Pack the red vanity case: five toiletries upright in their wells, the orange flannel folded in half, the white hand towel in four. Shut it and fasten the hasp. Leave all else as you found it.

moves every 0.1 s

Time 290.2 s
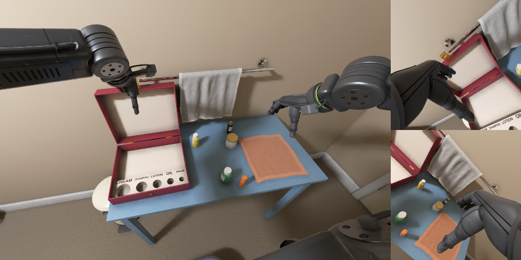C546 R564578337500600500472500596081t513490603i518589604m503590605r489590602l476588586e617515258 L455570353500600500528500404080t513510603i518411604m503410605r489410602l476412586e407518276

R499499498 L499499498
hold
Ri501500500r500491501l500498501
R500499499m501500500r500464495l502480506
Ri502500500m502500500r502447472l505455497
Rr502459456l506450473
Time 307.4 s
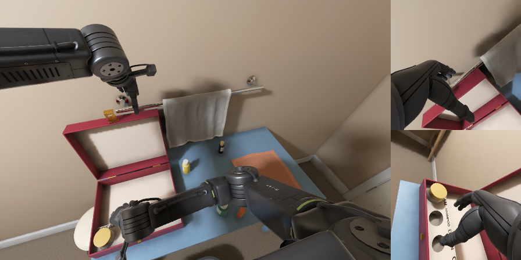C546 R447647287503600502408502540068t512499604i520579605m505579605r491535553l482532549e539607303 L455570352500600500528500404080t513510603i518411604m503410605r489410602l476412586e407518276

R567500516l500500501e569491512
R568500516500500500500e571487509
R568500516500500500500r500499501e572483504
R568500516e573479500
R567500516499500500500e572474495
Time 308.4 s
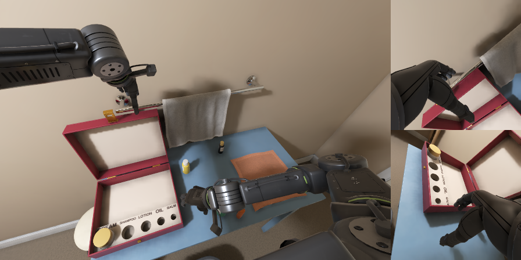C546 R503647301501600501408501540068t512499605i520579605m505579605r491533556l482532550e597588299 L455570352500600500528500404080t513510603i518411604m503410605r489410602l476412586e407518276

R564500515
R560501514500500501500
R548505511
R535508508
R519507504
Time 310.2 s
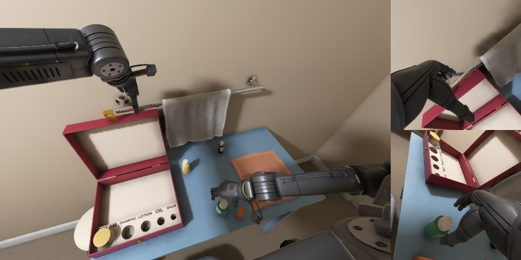C546 R527651307500600500408500540065t513500605i520578605m505578605r491533556l482532550e614571288 L455570353500600500528500404080t513510603i518411604m503410605r489410602l476412586e407518276

R501520495i500495500
R500519495t500505500i500495500m500495500
R500513496t500505500i500495500m500495500
Rt500505500i500495500m500495500
Rt500504500i500495500m500495500
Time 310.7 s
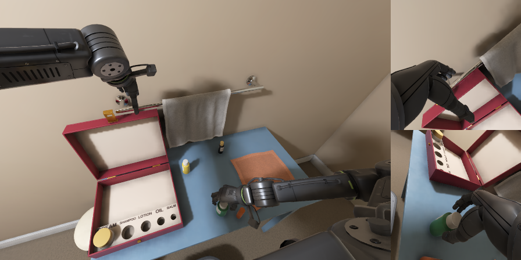C546 R527657306500600500408500540049t513508605i520570605m505570605r491533556l482532550e613575288 L455570353500600500528500404080t513510603i518411604m503410605r489410602l476412586e407518276

R500500499t500504500i500495500m500495500
Rt500504500i500495500m500495500
Rt500504500i500495500m500495500
Rt500504500i500495500m500495500
Rt500504500i500495500m500495500
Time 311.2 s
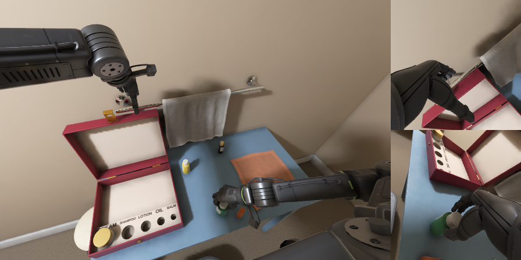C546 R528657306500600500408500540036t513513605i520562605m505562605r491533556l482532550e613575288 L455570353500600500528500404080t513510603i518411604m503410605r489410602l476412586e407518276

Rt500504500i500495500m500495500
Rt500504500i500495500m500495500
Rt500505500i500495500m500494500
Rt500505500i500495500m500494500
Rt500500499i500495500m500500499
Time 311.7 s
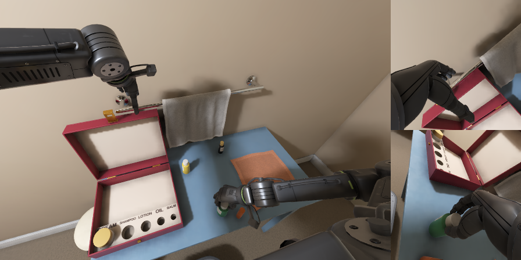C546 R528657306500600500408500540025t513517605i520554606m505556606r491533556l482532550e613575288 L455570353500600500528500404080t513510603i518411604m503410605r489410602l476412586e407518276

Ri500495500
Rt500505499i500498499m500496498
Rt501514498i499496498m500492498r500501498l500501499
Rt501516497r500500497l501500498
R499497499t501516497i499495499m500492498l501500498
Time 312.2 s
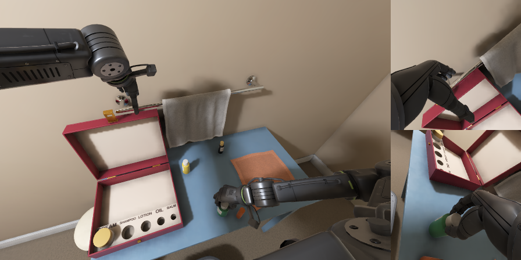C546 R528657306500600500408500540023t513518604i520553605m505555605r491534553l482533548e613575288 L455570353500600500528500404080t513510603i518411604m503410605r489410602l476412586e407518276

R499487499t501516496i499494498m500491497r500500498l501500498
R499475499i499493498r500500498l501500498
R496458498r500500498l500500498
R490449497500499500500m499490496r500500498l500500498
R473454493500497500500t501517496i499493498m499489496r500500498l500500498
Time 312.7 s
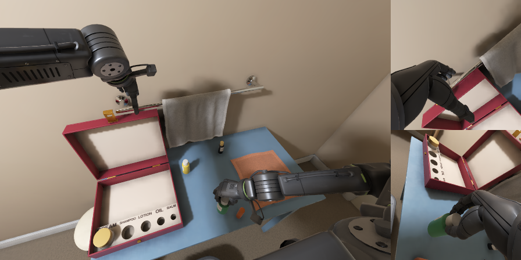C546 R526646306500600500408500540022t513519604i520553605m505555606r492534551l482533546e615570287 L455570353500600500528500404080t513510603i518411604m503410605r489410602l476412586e407518276

R456468488500495500500t501519495i499491497m499488495r500500498l500501498e477514528
R441483485500493500500t502521494m500487495r500501498
R434492484500493500500m500488495
R432497484500493500500r500501499l500501499
R432499484500493500500t501522494r500501499
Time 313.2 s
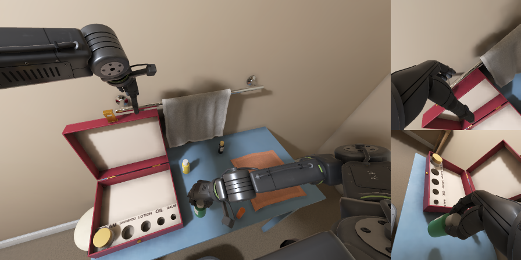C546 R501638300500600500405500531022t513519604i520552605m505555606r492535548l482534543e600581301 L455570353500600500528500404080t513510603i518411604m503410605r489410602l476412586e407518276

R432499483500492500500
R432499483500492500500e429528527
R432498483500492501500e428522522
R433499483500493501500e428517517
R433499483500493501500
